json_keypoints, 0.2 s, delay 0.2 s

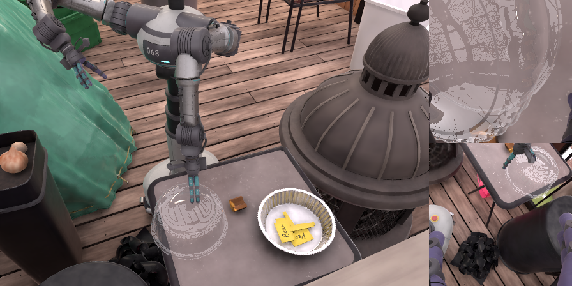R 315 -88 1004, 8 73 -67, 91 21 34, 83, tips 0 -50 96, 8 49 97, -8 49 97. L 400 245 776, 30 17 -94, -82 -45 -35, 83, tips 0 57 92, 8 -56 92, -8 -56 93. Camera 909 515 1539, -65 -27 -71, -38 92 1
{"right": {"points": [305.0, -175.6, 1084.9, 267.6, -98.5, 986.2, 362.0, -76.5, 1021.6], "thumb": [0.0, -49.8, 96.1], "index": [7.6, 49.0, 96.9], "middle": [-7.6, 49.0, 96.9]}, "left": {"points": [363.9, 224.9, 888.4, 358.0, 221.8, 757.9, 442.9, 268.2, 793.9], "thumb": [0.0, 56.7, 91.9], "index": [7.6, -56.0, 92.4], "middle": [-7.6, -56.4, 92.8]}}

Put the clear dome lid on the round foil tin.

{"right": {"points": [304.8, -175.5, 1085.0, 267.5, -98.4, 986.3, 361.9, -76.5, 1021.7]}, "left": {"points": [315.6, 192.7, 887.7, 308.9, 189.5, 757.3, 394.1, 236.0, 792.6], "index": [7.6, -51.8, 94.5], "middle": [-7.6, -52.7, 94.3]}}
